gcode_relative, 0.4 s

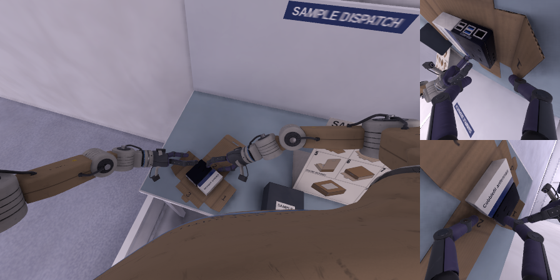R 322 -124 35, 22 66 -72, 23 68 69, 46, tips 0 -30 145, 0 33 147. L 381 -34 60, -3 -88 -48, 76 29 -58, 69, tips 0 43 146, 0 -43 147. Base. Head -18 57. Camera 81 -23 644, 52 -17 -84, -31 -95 0

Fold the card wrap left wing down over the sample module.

T1 G91 G1 X0.0 Y0.0 Z0.0 A0.0 B0.0 C0.0 S61.9
T1 M100 (thumb) 0.0 -2.7 0.1
T2 G91 G1 X7.5 Y4.4 Z-16.9 A0.0 B0.0 C0.0 S69.8
